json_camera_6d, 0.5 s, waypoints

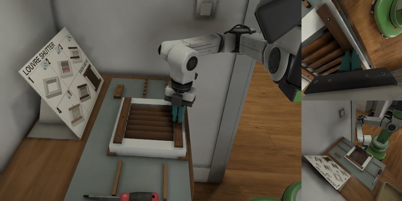R 97 60 893, -2 83 56, 92 24 -32, 9. Base. Camera 617, 2 -83 -56
{"arm": {"position": [0.097, 0.060, 0.893], "rotation": [0.396, -0.504, 0.768, 0.918, 0.239, -0.316], "gripper": 0.009}, "base": [0.000, 0.000, 0.000]}

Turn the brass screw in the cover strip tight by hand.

{"arm": {"position": [0.096, 0.060, 0.893], "rotation": [0.299, -0.526, 0.796, 0.954, 0.186, -0.235], "gripper": 0.015}, "base": [0.000, 0.000, 0.000]}
